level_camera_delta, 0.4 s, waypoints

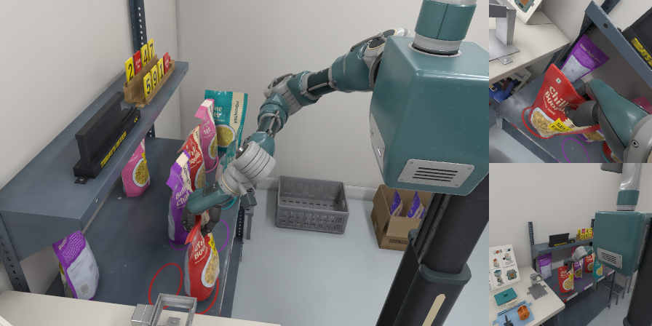R -65 645 671, -4 100 0, -100 -4 -8, 1, tips 17 47 121, 21 63 128, 4 63 127, -13 66 121, -28 83 109. Base. Camera 850, 3 55 84, 100 -5 0

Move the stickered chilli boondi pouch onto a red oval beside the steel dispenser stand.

R498526501499492500499t502511494i500491498m500496498r500500501l500500500 B500500500
